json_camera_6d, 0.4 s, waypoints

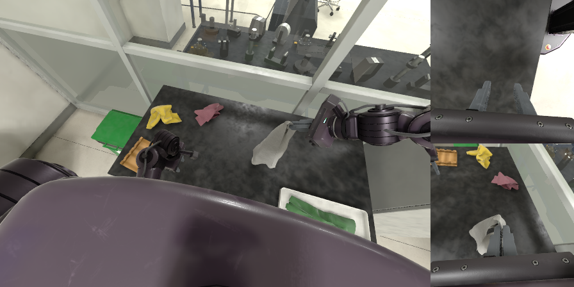R 259 -58 527, -43 -10 90, 50 -85 14, 2. L -158 93 711, 0 47 88, -29 85 -45, 39. Base. Head 15 62. Camera 1618, 0 -47 -88
{"right": {"position": [0.259, -0.058, 0.527], "rotation": [-0.750, -0.514, -0.417, 0.505, -0.852, 0.142], "gripper": 0.002}, "left": {"position": [-0.158, 0.093, 0.711], "rotation": [0.958, 0.254, -0.137, -0.288, 0.846, -0.448], "gripper": 0.039}, "base": [0.000, 0.000, 0.000], "head": [0.261, 1.082]}

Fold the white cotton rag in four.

{"right": {"position": [0.202, -0.088, 0.511], "rotation": [-0.688, -0.518, -0.509, 0.537, -0.835, 0.124], "gripper": 0.000}, "left": {"position": [-0.158, 0.093, 0.711], "rotation": [0.957, 0.253, -0.139, -0.288, 0.846, -0.448], "gripper": 0.039}, "base": [0.000, 0.000, 0.000], "head": [0.261, 1.082]}
